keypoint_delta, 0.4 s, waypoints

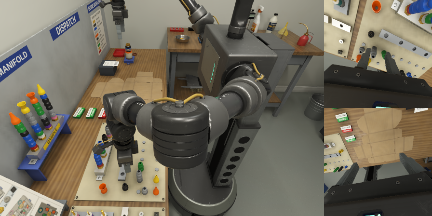R -215 331 1016, 0 100 0, -4 0 100, 110. L -117 606 382, -1 100 0, -18 0 98, 39. Base. Camera 726, 1 65 76, 100 -2 0

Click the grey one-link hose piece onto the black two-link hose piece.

R500500499500500499500499499 L563530451512501500489501498 B500500500
